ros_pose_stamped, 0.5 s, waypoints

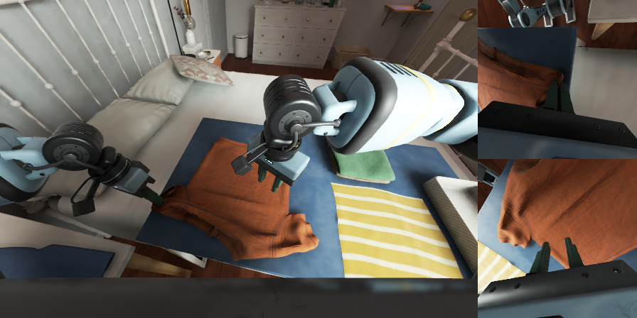R 412 -74 889, 0 -1 -100, 67 74 -1, 30. L 393 222 826, -8 -33 -94, 36 87 -34, 3. Base. Head 0 52. Camera 212 0 1232, 62 0 -78, 0 -100 0
right_pose: {position: {x: 0.4120, y: -0.0735, z: 0.8895}, orientation: {x: -0.361, y: -0.932, z: 0.003, w: 0.000}}
right_gripper: {position: 0.0297}
left_pose: {position: {x: 0.3930, y: 0.2221, z: 0.8262}, orientation: {x: -0.188, y: -0.967, z: 0.174, w: 0.007}}
left_gripper: {position: 0.0032}
base: {forward: 0.0000, left: 0.0000, turn_left: 0.000}
head: {pan: 0.000, tilt: 0.899}

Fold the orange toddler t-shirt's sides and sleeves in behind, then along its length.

right_pose: {position: {x: 0.4121, y: -0.0735, z: 0.8893}, orientation: {x: -0.361, y: -0.932, z: 0.003, w: 0.000}}
left_pose: {position: {x: 0.4051, y: 0.2019, z: 0.8262}, orientation: {x: -0.229, y: -0.958, z: 0.174, w: 0.014}}
left_gripper: {position: 0.0035}
base: {forward: 0.0060, left: -0.0129, turn_left: 0.084}
head: {pan: -0.003, tilt: 0.899}
